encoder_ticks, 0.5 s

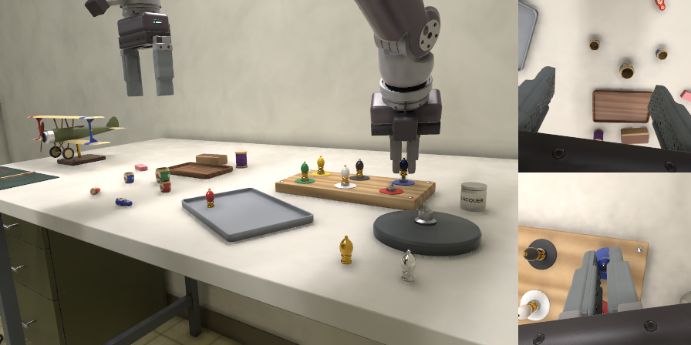R joints -1 74 9 40 21 32 139, 721 -134 53, 44 20 -87, 44 -90 2, 12. L joints 6 21 28 83 0 49 -6, 484 234 189, 0 0 -100, 0 100 0, 94. Torso joints 692. Camera 103 -427 188, 68 70 -21, 71 -71 -4
2037,2887,2150,2500,2287,2415,3633,12,2117,2283,2362,2987,2048,2609,1979,94,692

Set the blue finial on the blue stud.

2022,2865,2153,2537,2224,2381,3775,0,2118,2280,2362,2989,2048,2608,1978,94,692
